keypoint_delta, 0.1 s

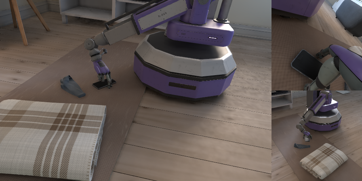R -135 617 1050, 0 100 0, 68 0 -74, 89, tips 15 -5 122, 24 98 121, 7 100 123, -8 32 77, -18 32 69. Camera 635, 4 53 85, 100 -8 0

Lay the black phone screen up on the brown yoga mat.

R500492500510500490490500512t500512501i499494501m500494500r500499497l501500498
